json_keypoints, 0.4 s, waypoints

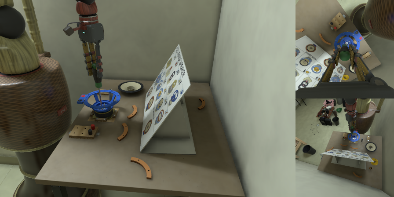R 399 9 217, 1 1 -100, -90 44 0, 31. Camera 828 -681 539, -26 83 -49, 95 30 -1
{"arm": {"points": [398.1, 8.0, 336.5, 421.6, -1.9, 216.5, 376.0, 20.5, 216.5]}}

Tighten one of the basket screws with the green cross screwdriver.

{"arm": {"points": [399.1, 11.1, 336.2, 417.3, 22.2, 216.3, 382.0, 0.1, 216.2]}}
